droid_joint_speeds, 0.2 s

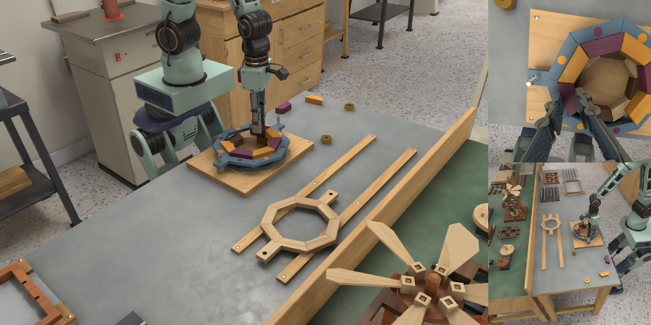R joints -14 11 -16 134 5 35 -29, 364 -9 74, 1 -1 -100, 40 -92 1, 23. Torso joints 359. Base. Camera 1081 -785 662, -59 58 -56, 73 68 -5

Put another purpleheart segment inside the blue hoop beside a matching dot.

[0.00, -0.01, 0.00, 0.00, -0.01, 0.00, 0.01, 0.75, 0.000, 0.000, 0.000, 0.00]
